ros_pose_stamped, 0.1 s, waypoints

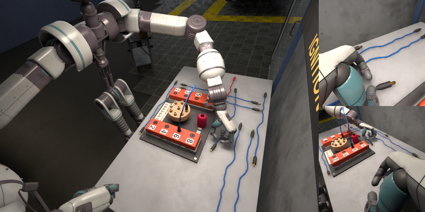R 464 -570 247, -49 34 -80, 74 64 -18, 6, tips 24 39 133, 26 77 135, 8 54 93. L 755 -77 29, -18 -42 -89, -96 26 8, 6, tips 24 -39 134, 27 -77 135, 8 -54 93. Base. Camera 800 -596 807, -43 57 -70, 87 48 -14
right_pose: {position: {x: 0.4641, y: -0.5701, z: 0.2472}, orientation: {x: -0.419, y: -0.852, z: -0.046, w: 0.310}}
right_gripper: {position: 0.0060}
right_thumb: {thumb_x: 0.0244, thumb_y: 0.0394, thumb_z: 0.1334}
right_index: {index_x: 0.0263, index_y: 0.0773, index_z: 0.1351}
right_middle: {middle_x: 0.0081, middle_y: 0.0544, middle_z: 0.0932}
left_pose: {position: {x: 0.7551, y: -0.0771, z: 0.0287}, orientation: {x: 0.599, y: -0.765, z: 0.112, w: 0.206}}
left_gripper: {position: 0.0061}
left_thumb: {thumb_x: 0.0243, thumb_y: -0.0394, thumb_z: 0.1335}
left_index: {index_x: 0.0266, index_y: -0.0775, index_z: 0.1354}
left_middle: {middle_x: 0.0082, middle_y: -0.0544, middle_z: 0.0930}
base: {forward: 0.0000, left: 0.0000, turn_left: 0.000}

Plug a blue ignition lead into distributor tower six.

right_pose: {position: {x: 0.4651, y: -0.5704, z: 0.2466}, orientation: {x: -0.419, y: -0.852, z: -0.046, w: 0.309}}
right_gripper: {position: 0.0058}
right_thumb: {thumb_x: 0.0243, thumb_y: 0.0393, thumb_z: 0.1334}
right_index: {index_x: 0.0267, index_y: 0.0774, index_z: 0.1351}
right_middle: {middle_x: 0.0080, middle_y: 0.0544, middle_z: 0.0933}
left_pose: {position: {x: 0.7535, y: -0.0839, z: 0.0245}, orientation: {x: 0.594, y: -0.770, z: 0.108, w: 0.206}}
left_gripper: {position: 0.0058}
left_thumb: {thumb_x: 0.0243, thumb_y: -0.0395, thumb_z: 0.1333}
left_index: {index_x: 0.0266, index_y: -0.0776, index_z: 0.1353}
left_middle: {middle_x: 0.0082, middle_y: -0.0547, middle_z: 0.0935}
base: {forward: -0.0004, left: 0.0002, turn_left: 0.000}
